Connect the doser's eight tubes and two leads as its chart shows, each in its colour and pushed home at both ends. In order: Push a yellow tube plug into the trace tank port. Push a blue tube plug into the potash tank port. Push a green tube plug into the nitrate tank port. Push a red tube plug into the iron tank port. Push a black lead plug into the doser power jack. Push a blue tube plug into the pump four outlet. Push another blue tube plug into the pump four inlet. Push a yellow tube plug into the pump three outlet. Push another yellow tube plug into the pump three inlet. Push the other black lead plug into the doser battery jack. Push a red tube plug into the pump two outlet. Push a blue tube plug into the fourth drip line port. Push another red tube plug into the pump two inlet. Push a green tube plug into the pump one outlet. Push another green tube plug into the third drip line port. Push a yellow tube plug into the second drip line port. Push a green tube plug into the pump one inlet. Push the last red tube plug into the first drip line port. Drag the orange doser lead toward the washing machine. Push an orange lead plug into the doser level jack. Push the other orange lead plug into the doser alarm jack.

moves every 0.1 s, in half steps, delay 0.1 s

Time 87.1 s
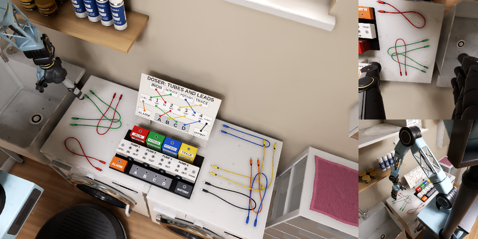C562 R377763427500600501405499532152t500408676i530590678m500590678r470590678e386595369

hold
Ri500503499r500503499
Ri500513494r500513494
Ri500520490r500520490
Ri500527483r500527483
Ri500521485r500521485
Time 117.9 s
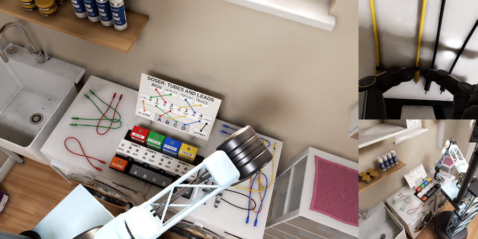C562 R559851350496600492478491403015t500480657i530624657m500518660r470624657e549673319

Rt500500501
hold
hold
hold
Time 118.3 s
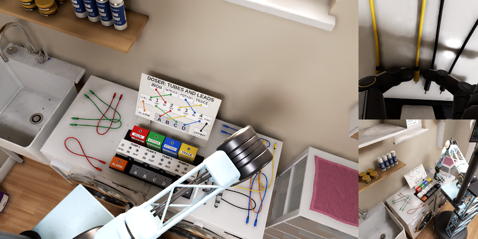C562 R559850350495600492478491403015t500480658i530624657m500518660r470624657e550673318

R500498500
Rt500501500m500498500
Rt500505500m500495500
Rm500495500
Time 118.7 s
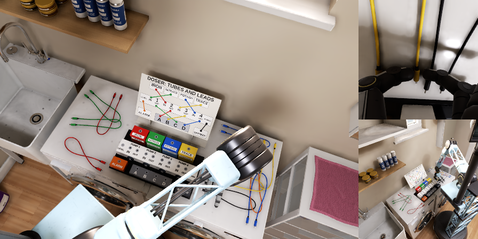C562 R559850350495600492478491403013t500480658i530624657m500517660r470624657e550673318

Rt500504500m500495500
Rt500504500m500495500
Rt500501499i500500501m500496498
Rt500502498i500497503m500494497r500497503
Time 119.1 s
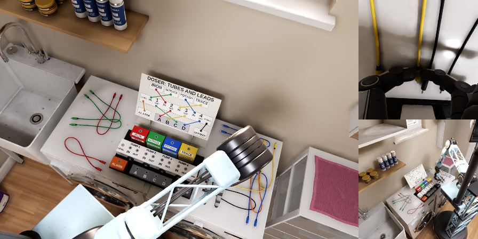C562 R559850350495600492478491403005t500485658i530624657m500513661r470624657e550673318

Rt500503498i500495504r500496504
R500500500i500494505r500495504
R500496500i500495504m500494497r500494504
R500492500t500504498i500496504m500493497r500495504
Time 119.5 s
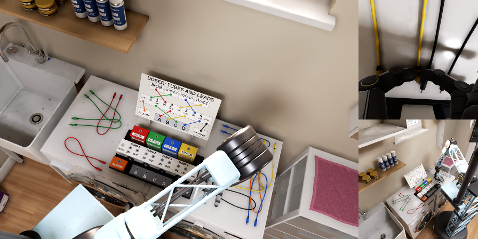C562 R559850350495600492478491403004t500485658i530619661m500512660r470619661e550673318

R500486500i500496503m500492496r500496503
R500482500
R500480500t500506497i500499501m500491495r500496503
R500480500i500497502m500490495
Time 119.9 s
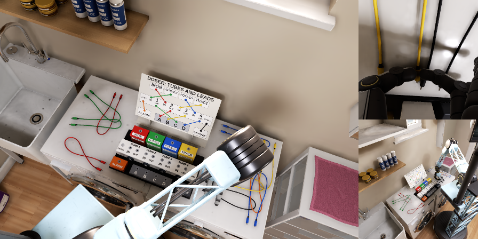C562 R559847350496600492478491403004t500484658i530615665m500512660r470615665e549670317

R500486500m500489494r500497502
R500494500t500507496i500499501r500497502
Rt500508496i500498501m500488493r500497502
hold
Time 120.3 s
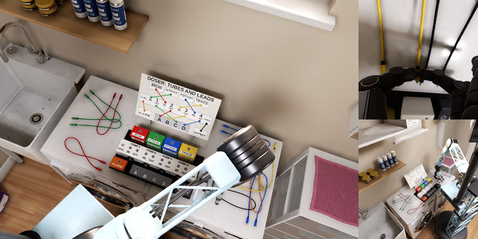C562 R559844350496600492478491403004t500485658i530614666m500512660r470611667e549668316

R500496500t500509495i500499500m500486492r500497502
R500482500i500497502m500485491r500497502
R500464500i500496503m500484491r500497502
R499448502499498502500
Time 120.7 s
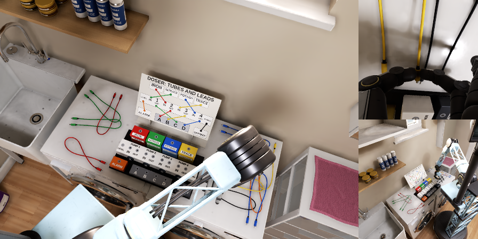C562 R559842350496600492478491403004t500485658i530610668m500512660r470608670e549667315

R503434504499496502500t500510494i500497502m500483490r500497501
R503426506500496500500e484444475
R504422509500496500500t500511493m500482488r500497501e480440475
R502422513500494500500t500512493i500498501m500481488r500498502
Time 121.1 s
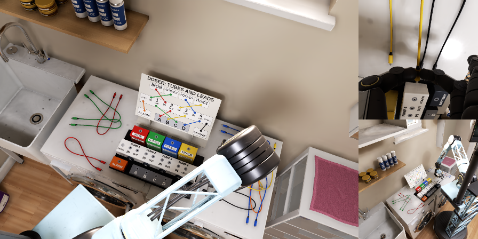C562 R559828351496600492480491402004t500485658i530606671m500512661r470604671e547657310

R505422512499494502500
R506422510499496502500t500513492i500497501m500480487r500497502
R505422512499496502500i500497501m500479486
R504422514500496500500i500496502m500478486
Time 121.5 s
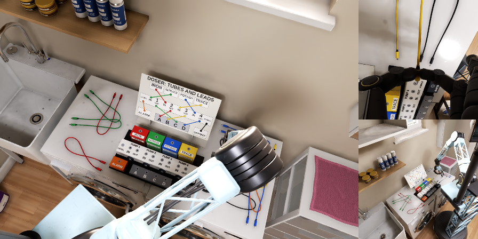C562 R560809353496600491485491402004t500485658i530603672m500512661r470601673e542643302

R504422514500494500500t500514491i500496502m500478485r500497501e478454474
R505422512e475456475
R505422512499496502500t500515491i500496502m500476484r500497501e476460473
R505422512499496502500e484466466
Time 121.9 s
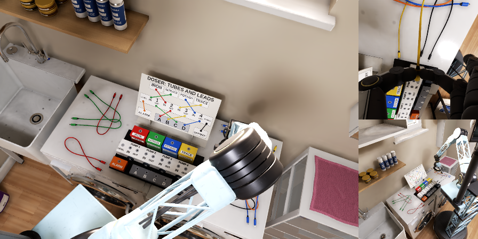C562 R561795356497600491487491401003t500485658i530599674m500512661r470598674e538636298

R505422512499494502500t500515490i500497502m500476483r500498501e495472456
R506422510499494502500e494472458
R506422510500494500500
R505422512500496500500
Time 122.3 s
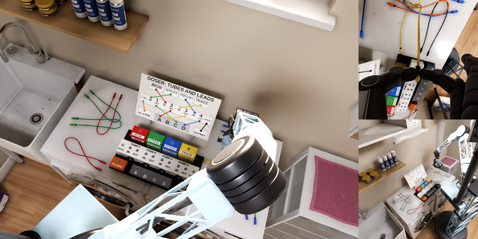C562 R562778358497600491492490401003t500485658i530596676m500512661r470596675e535629290

R503422511500496500500i500499500r500499501
R503422511501494503500
R506422510499494502500
R505420512500496500500e487482470
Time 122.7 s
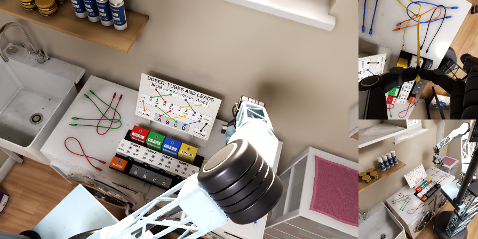C562 R563762360497600491495491401003t500485658i530595676m500512661r470595676e530622284

R502422513500496500500e491484467
R505422507500496500500
R506420510499494502500
R503422511499494502500
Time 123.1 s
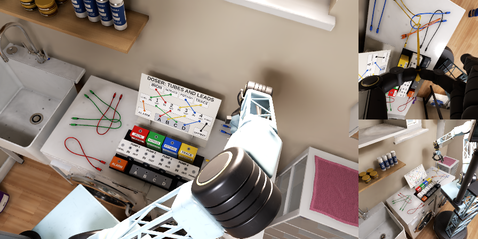C562 R564745362498600491498491400003t500485658i530595676m500512661r470595676e527617279

R505422512500494500500
R504422509
R504422509500496500500e497494477
R503422511499494502500
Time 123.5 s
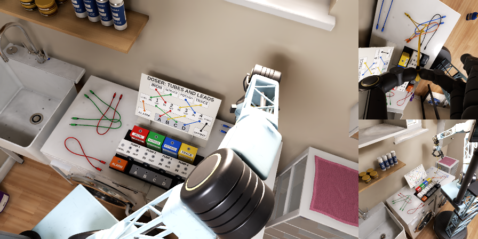C562 R565726365498600491503491400003t500485658i530595676m500512661r470595676e522613275

R507424508499494502500
R506428510
R501436510500496500500
R502448508
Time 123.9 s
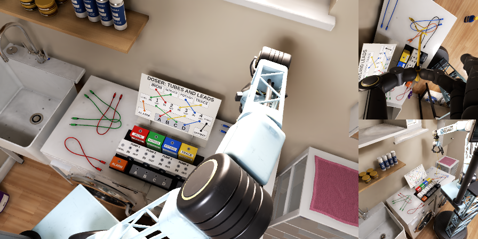C562 R566711367498600490506491401003t500485658i530595676m500512661r470595676e520611273

R504462505500498500500
R502480501
hold
hold
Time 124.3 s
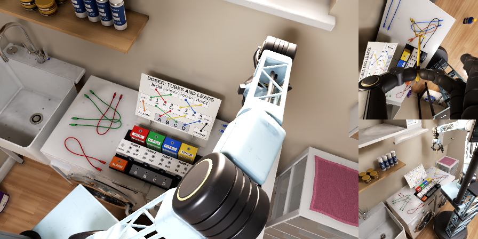C562 R566706367498600491507491401003t500485658i530595676m500512661r470595676e519610273

hold
hold
hold
hold
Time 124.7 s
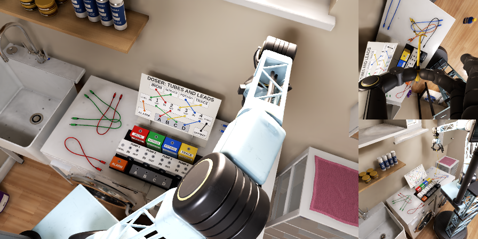C562 R566706367498600490507491401003t500485658i530595676m500512661r470595676e519610273

hold
hold
hold
hold
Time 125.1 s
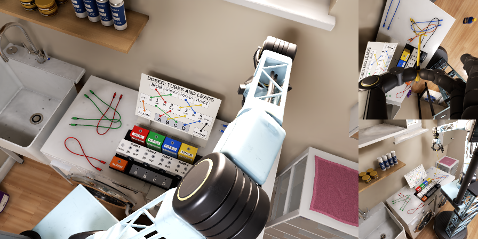C562 R566706367498600490507491401003t500485658i530595676m500512661r470595676e519610273

hold
hold
hold
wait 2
R503492486
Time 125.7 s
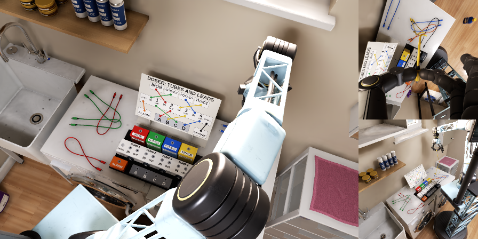C562 R566706367498600490507491401003t500485658i530595676m500512661r470595676e519610273

R507486467
R508480452e499492456
R510478446e500494450
R513478443
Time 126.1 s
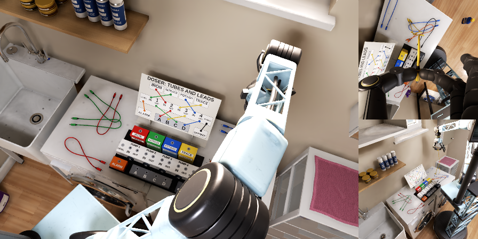C562 R567703360498600491507491401003t500485658i530595676m500512661r470595676e517609268

R512478445
R510476446
R512478445
R513478443e492494457
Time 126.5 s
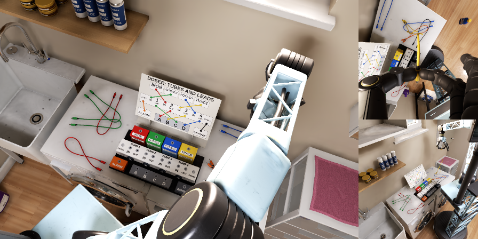C562 R570699348498600491507491401003t500485658i530595676m500512661r470595676e513605260

R512478445e497498452
R511480451
R508484461
R503490479
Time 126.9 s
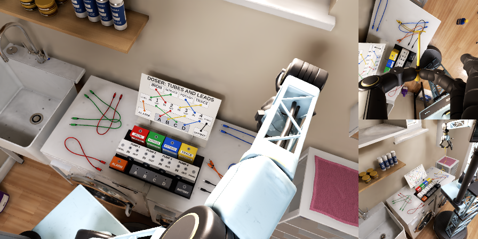C562 R573694337498600491507491401003t500485658i530595676m500512661r470595676e511604251

hold
hold
hold
R500500500
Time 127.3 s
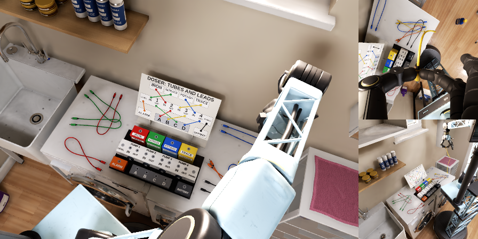C562 R573694336498600490507490401003t500485658i530595676m500512661r470595676e509603250

hold
hold
hold
hold
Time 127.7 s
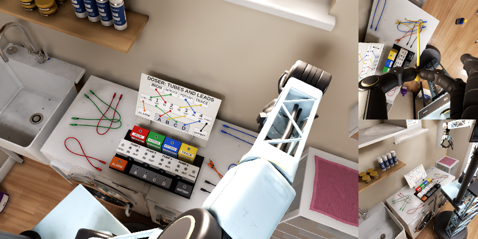C562 R573694336498599490507490401003t500485658i530595676m500512661r470595676e509603250

hold
hold
R500500500
hold
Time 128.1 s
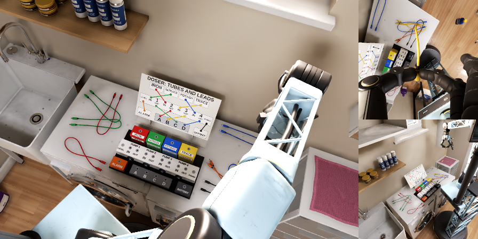C562 R573694336498599490507490401003t500485658i530595676m500512661r470595676e509603250

hold
hold
hold
hold
